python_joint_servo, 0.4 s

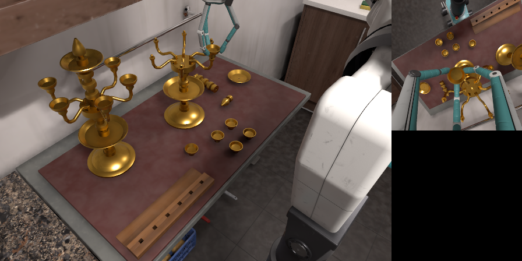R joints 93 57 -81 117 99 -99 24, 510 -250 338, -3 3 -100, 80 60 0, 38, tips 0 -26 198, 21 12 199, -22 13 199. Torso joints 534. Base. Camera -21 363 791, 50 -51 -70, -71 -70 1
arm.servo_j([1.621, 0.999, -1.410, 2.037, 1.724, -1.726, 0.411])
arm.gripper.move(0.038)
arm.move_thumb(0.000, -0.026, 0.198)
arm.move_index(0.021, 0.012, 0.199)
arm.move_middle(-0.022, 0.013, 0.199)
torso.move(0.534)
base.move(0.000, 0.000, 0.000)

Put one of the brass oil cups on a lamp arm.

arm.servo_j([1.605, 1.001, -1.417, 2.039, 1.707, -1.712, 0.408])
arm.gripper.move(0.023)
arm.move_thumb(0.000, -0.008, 0.193)
arm.move_index(0.000, -0.004, 0.191)
arm.move_middle(-0.001, -0.003, 0.191)
